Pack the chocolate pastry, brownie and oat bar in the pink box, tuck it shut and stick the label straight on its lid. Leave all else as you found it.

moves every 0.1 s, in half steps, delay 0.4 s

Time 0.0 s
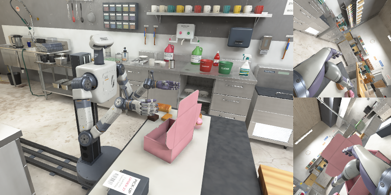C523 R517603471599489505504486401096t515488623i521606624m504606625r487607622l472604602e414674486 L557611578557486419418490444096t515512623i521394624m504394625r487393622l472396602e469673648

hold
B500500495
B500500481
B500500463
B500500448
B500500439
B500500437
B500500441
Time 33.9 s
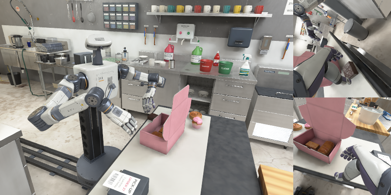C523 R483619436520590539589500455058t515510624i521583625m504583625r488584622l473586609e378613438 L512638520527593474558505581085t515503625i521403626m503403626r487404622l472403606e534622624

L503516495
L501506498
hold
hold
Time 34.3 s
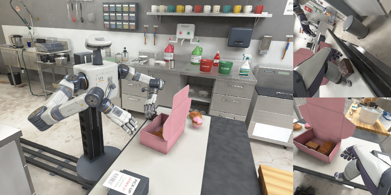C523 R483619436520590539589500455058t515510624i521583625m504583625r488584622l473586609e378613438 L515647517528593475557505582090t515506624i521401625m504401626r487401621l472402606e533627624

Lt500488500i500513500m500511499r500513500l500510503
Ll500511503
Lt500489500i500512500m500512500r500512500l500512502
Lt500490499i500512500m500512500r500512500l500509500
Lt500489500i500513500m500512500r500512500
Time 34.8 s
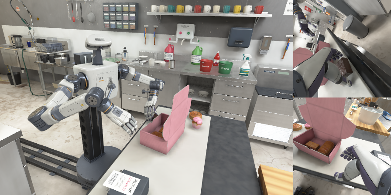C523 R483619436520590539589500455058t515510624i521583625m504583625r488584622l473586609e378613438 L516649517528593475557505582084t515503625i521404625m504404626r487404621l472405607e532627624

Lt500495500i500512500m500512500r500512500l499508499
Lt500497500i500500499m500499500r501500500l499501500
Lt500493500i500499500r501501500
L502488501t500491500
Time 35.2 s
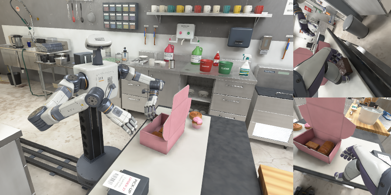C523 R483619436520590539589500455058t515510624i521583625m504583625r488584622l473586609e378613438 L516649517528593475557505582057t515491624i521420625m504420625r487420622l473421610e532627624

L501466498t500491500i500502500m501501500r500500499l500501500
L507440488t499493500i500504500r500501500
L514416474m500503500r500501500
L525406457500498500500i500504500
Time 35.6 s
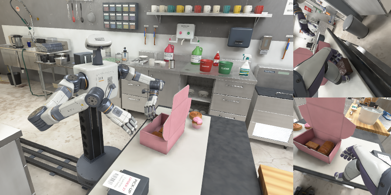C523 R483619436520590539589500455058t515510624i521583625m504583625r488584622l473586609e378613438 L516649517528593475557505582056t515491624i521420625m503419625r488421622l472422610e532627624

L534408441
L544426426500496500500
L553450413
L556478403500496500500
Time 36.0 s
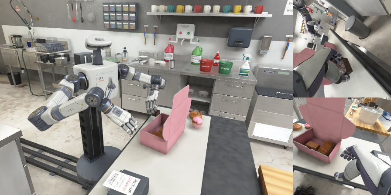C523 R483619436520590539589500455058t515510624i521583625m504583625r488584622l473586609e378613438 L518636513528593475557505582053t515489625i521421626m504420625r488420622l472423610e535623619

L558494400e492476415
L558502400498496499500
L560506401498496499500t500494499i500504499l500502500
L554510411499496497500
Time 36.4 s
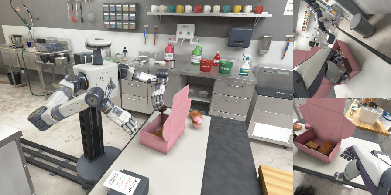C523 R483619436520590539589500455058t515510624i521583625m504583625r488584622l473586609e378613438 L527623498528593476555505583052t515488625i521421626m504421625r488421622l472423610e537616602

L542510429
L526508455
L512504481498498499500
hold
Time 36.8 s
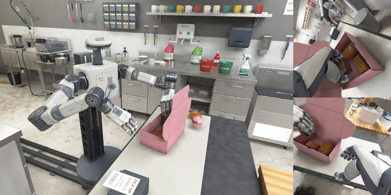C523 R483619436520590539589500455058t515510624i521583625m504583625r488584622l473586609e378613438 L539623478528593477553505585052t515488625i521422625m504421625r488421622l472424610e535611584

hold
hold
L500518500
L500534500
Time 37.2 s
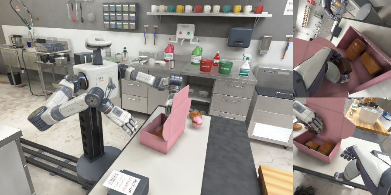C523 R483619436520590539589500455058t515510624i521583625m504583625r488584622l473586609e378613438 L544624470529593477552505585051t515487624i521422625m504421625r488421622l472425610e531609574

L501554503i500504500m500502500r500502499
L499562502
L499566502
L500562500t500494500r500500501
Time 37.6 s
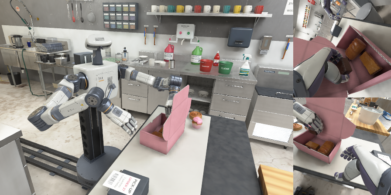C523 R483619436520590539589500455058t515510624i521583625m504583625r488584622l473586609e378613438 L544626470529593477552505585051t515487624i521422625m504421625r488421622l472425610e531610574

L500554500
L500544500
L500534500
L500524500r500502499
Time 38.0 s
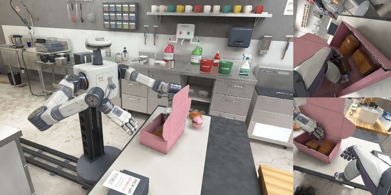C523 R483619436520590539589500455058t515510624i521583625m504583625r488584622l473586609e378613438 L544639470529593477552505585050t515487624i521423625m504422626r488422621l472425610e531616576

L500512500
hold
hold
Rt500506500i500494500m500494500r500494500l500493500 Lt500496500i500502500r500500501
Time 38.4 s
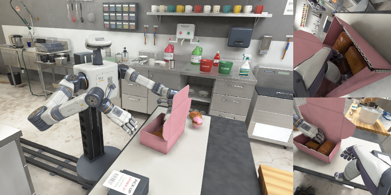C523 R483619436520590539589500455058t515510624i521583625m504583625r488584622l473586609e378613438 L544647470529593477552505585050t515487624i521422625m504422626r488421622l472425610e530621578

Rt500503500i500498500m500499500l500494500 Lt500499500i500501500m500501500r500500501
Rt501516498i500492499m500496499r500494500l500495500 Lt500501500i500499500m500499500r500499500l500499500
Rt500504500i500495500m500495500r500495500l500494500 Lt500503500i500497500m500496500r500497499l500496500
Rt500503500m500495500r500495500 Lt500505500i500495500m500494500r500495499l500494500
Rt499500501i500496501m500496501 Lt500507500i500491500m500492500r500491500l500487500
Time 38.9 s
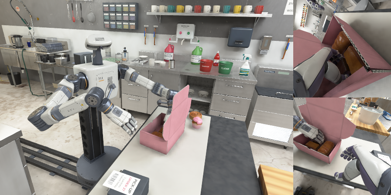C523 R483619436520590539589500455056t515511624i521582625m504582625r488583622l473584609e378613438 L544648470529593477552505585050t515487624i521422625m504422626r488422622l472425610e529622578

Rt500504500i500498500m500499500 Lt500504500i500493500r500493500
Rt501520496i500490498m500495499
Rt500505499i500496499m500498499 L500498500
Rt500495500i500501500m500498500 L500480500t500499500l500498499e506482501
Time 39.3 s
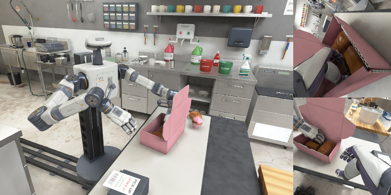C523 R483619436520590539589500455041t515520624i521575625m504576625r488575622l473576609e378613438 L544648470529593477552505585057t515490625i521419625m504418626r488419621l472421610e529622578

Rt499489502i500505501 L500456500e508472498
L500424500
L498402499
L498390499498494503500l499497499
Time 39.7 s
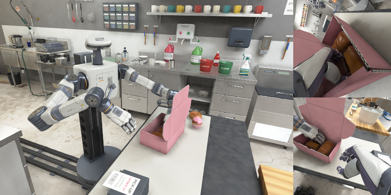C523 R483619436520590539589500455024t516531623i521568624m504572625r488573622l473575609e378613438 L544648470529593477552505585067t515494625i521413625m504413626r487412621l473412610e530621578

L496394500495488508500
L493410500491480514500
L491428499488474516500
L491438499487470518500
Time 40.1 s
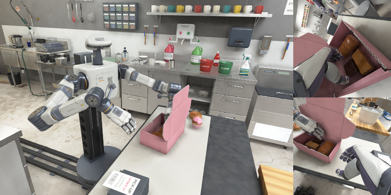C523 R483619436520590539589500455036t515521624i521572625m504572625r488573622l473575609e378613438 L544632470529593477551505586066t515494625i521413625m504413626r487412621l473413610e531612576

L489440498486468519500
L489438498486468519500e506480509
L489438498486468519500
L489440498487470520500
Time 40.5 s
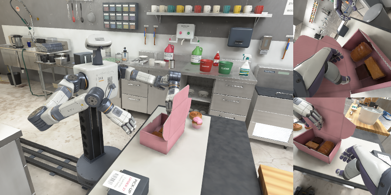C523 R483619436520590539589500455036t515521624i521572625m504572625r488573622l473575609e378613438 L543616470525593475540514591066t515494625i521413625m504413626r487412621l473413610e532608575

L489440498487470520500
L489440498486470519500
L489440498486468519500
L488438500486468519500
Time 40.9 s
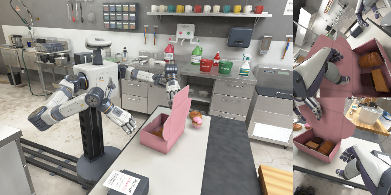C523 R483619436520590539589500455036t515521624i521572625m504572625r488573622l473575609e378613438 L540603469519594470516527595066t515494625i521413625m504413626r487412621l473413610e533604577

L488438500486470519500
L488440500487470520500
R503502502 L489440498487470520500
R515504514 L489440498487470518500
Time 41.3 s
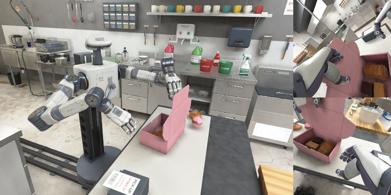C523 R483619436520590539589500455036t515521624i521572625m504572625r488573622l473575609e378613438 L538591468512593464491537592066t515494625i521413625m504413626r487412621l473413610e533601576

R530508531 L493442496487468518500
R551512551 L506450490486468519500
R567518566 L524462480487470520500
R576520574 L551478468488470519500
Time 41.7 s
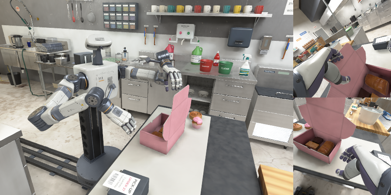C523 R483619436520590539589500455036t515521624i521572625m504572625r488573622l473575609e378613438 L535578468508590458466542584066t515494625i521413625m504413626r487412621l473413610e532596574

R576520571 L567490457487472518500e484482476
R561514557 L565500460489476514500e486484477
R543510544 L552504469492482509500e487492480
R521506523500500500500 L528502482
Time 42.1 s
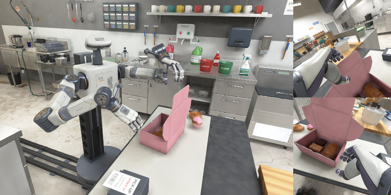C523 R492621445520590539589500455036t515521624i521572625m504572625r488573622l473575609e387615438 L536568466506587451443544569066t515494625i521413625m504413626r487412621l473413610e530591569

R506502509
hold
L499500502500500500500
hold
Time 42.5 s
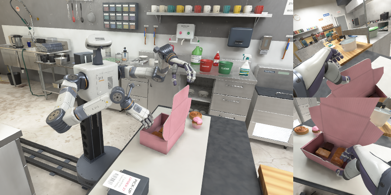C523 R505624457520590539589500455036t515521624i521572625m504572625r488573622l473575609e399617440 L549567458506584446428541555066t515494625i521413625m504413626r487412621l473413610e527588564

R502508501t500506500i500496500m500496500r500495500l500495500 L500510500t500496500i500505500m500505500r500505500l499501499
R505522508 L498522499l499501499
R506534513i500496500m500495500r500495500l500495500 L498534499t500496500i500505500m500505500r500505500l499500499
R508540517t500505500i500496500m500496500r500495500l500495500 L500542500t500496500i500505500m500505500r500505500l499497498
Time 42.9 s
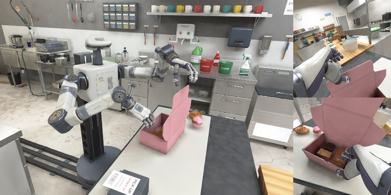C523 R506624459520590539589500455036t515521624i521572625m504572625r488573622l473575609e400618441 L550566457506583445427542554066t515494625i521413625m504413626r487412621l473413610e526587564

R510540518t500504500i500496500m500496500r500495500l500495500e498512503 L500544500498500499500t500496500i500505500m500506500r500505500l499497498
R508538517t500504500i500496500m500495500r500494500l500495500 L500540500t500496500i500505500m500506500r500505500l499493498
R505526510t500504500i500496500m500495500r500494500l500495500 L499528502t500496500i500505500m500506500r500505500l499492498
R501514506t500504500i500496500m500495500r500494500l500495500 L499514502t500496500i500505500m500506500r500505500
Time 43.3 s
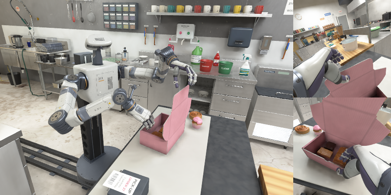C523 R507628460520590539589500455026t515527624i521568625m504568625r488568622l472570609e400620441 L550570457506583445427541554058t515490625i521417625m504417626r488417621l473418611e527590564

Rt500504500i500496500m500495500r500494500l500495500 Lt500496500i500505500m500506500r500505500
Rt500504500i500496500m500495500r500494500l500495500 Lt500496500i500505500m500506500r500505500
Rt500505500i500496500m500495500r500494500l500495500 L500500500t500496500i500505500m500506500r500505500
Rt500505500i500495500m500495500r500495500l500495500 Lt500495500i500506500m500506500r500505500
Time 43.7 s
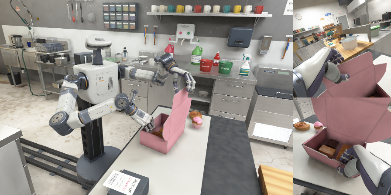C523 R508636463520590539589500455015t515532624i521563625m504561625r488561622l472563609e400622442 L550578457507583444427542554045t515485625i521424626m504426626r488424622l473412610e529597566

Rt500505500i500495500m500495500l500496500 Lt500496500i500506500m500506500r500505500
Rt500502500i500495500m500496500 Lt500495500i500506500m500506500r500505500
Rt500500499i500495500m500500499 Lt500495500i500506500m500506500r500505500
Rt500508498i500497499m500498499r500498499l501497500 Lt500495500i500506500m500506500r500505500
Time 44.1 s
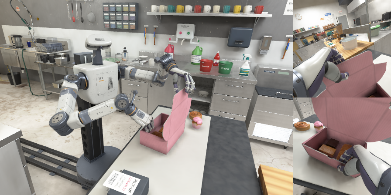C523 R508636463520590539589500455004t515537625i521558625m504555625r488553622l472556609e400622442 L550579457507583444427542554033t515480625i521431626m504433626r488430622l472410609e529597566

Rt502519493i499493496m500495497r500497498 Lt500495500i500506500m500506500r500505500
Rt503529488i499488494m500492497r501496498 Lt499495500i500506500m500506500r500505500
Rt503529486i499487494m501492496r501496498l500499500 Lt499495500i500506500m500506500r500505500
Ri499486494 Lt500495499i500507499m500504499r500505500
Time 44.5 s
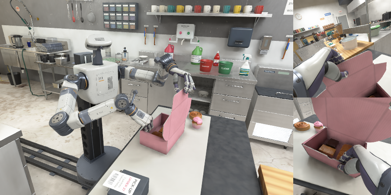C523 R508636463520590539589500455001t515538625i521554626m504553625r487552622l472553609e400622442 L550579457507583444427542554020t515474625i521438626m504441626r488436622l472410609e529597566

Lt500495499r500505500
Rt503527487m500491496 Lt500495500r500505500
Lt500497499m500501499r500508500
Lt501487495i499508497m500504498
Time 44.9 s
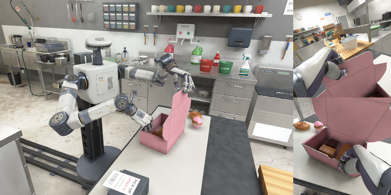C523 R508636463520590539590500455000t515541624i521554625m504553625r488552622l473551609e400622442 L550578457507583444427542554009t515469625i521444626m504447626r488442622l472410609e529597566

Lt503478490i498514494m501506497l500501500
Lt503476489i498515493m501506497
L495500504498500496500i499516493m501506497l500501500
L485502509495500490500t502478491m500507497l500502501
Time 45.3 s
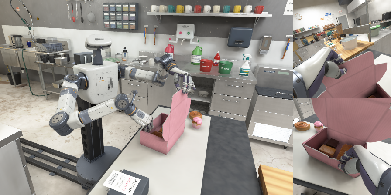C523 R508636463520590539590500456000t515541624i520554625m504553626r488552622l472551609e400622442 L550578457507583445427542554002t515465624i521448626m504450625r488450622l472410609e529597566

L473504516491500485500t502479491i502516493
L466508521488500481500
L462510523486500477500l501499500
L460510522486500477500t499478490i496514493
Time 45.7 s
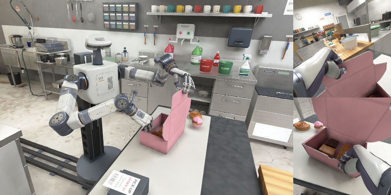C523 R508636463520590539590500456000t515541624i520554625m504553626r488552622l472551609e400622442 L549579457507583444427543554000t515462623i517449625m505451624r488453622l472411609e529597567

R500500500 L463512522486500477500e510532530
L468514518486500477500
L473514516486502477500
L478518512488502478500t497478491i494515493
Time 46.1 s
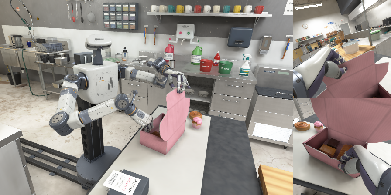C523 R508636463520590539590500455000t515541624i520554625m504553626r488551622l473550609e400622442 L544580461518576438434556550000t519463623i525450625m503453624r488453622l472412610e531604572

L483520508488500478500
L486522508486500477500
L490526505486500477500t497480491i496517492m502508495
L496532502488500478500
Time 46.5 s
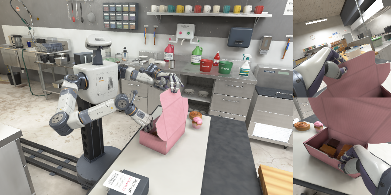C523 R508636463520590539589500455000t515541624i520554625m504553626r488551622l473550609e400622442 L537582465530566431444571543000t519462623i526449625m503453624r488453622l473412610e532611577

L504536498488500478500
L509540494488498478500t496482493i498519492r501504498e491542518
L513548491488498478500
Rt502526488m501491495 L516552489489498479500t495484493i498519491m499511494r501505497
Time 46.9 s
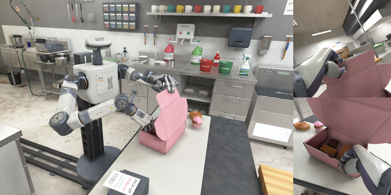C523 R508636463520590539589500455000t515541624i520554625m504553626r488551622l473550609e400622442 L534583467539553425457583536000t518461623i522448626m504451625r488453622l473412610e532618581

L524558484489498479500
L528558482487498480500t495481491i498515492m498510494
L531558481488500481500t496478490i497512494m497508495r501505497
L533558481491500485500t497476490i499509496
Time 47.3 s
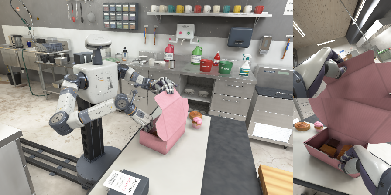C523 R508635463520590539589499455000t515541624i520554625m504553626r488551622l473550609e400622442 L533587468547538420471592527000t518460622i522448626m506450625r488452622l473412610e530626584

L530548486i502511495m498507497
L518528495505498508500t504474490r501506497
L504504500512498519500t505475490r501508496
L498488503516500527500t505476490
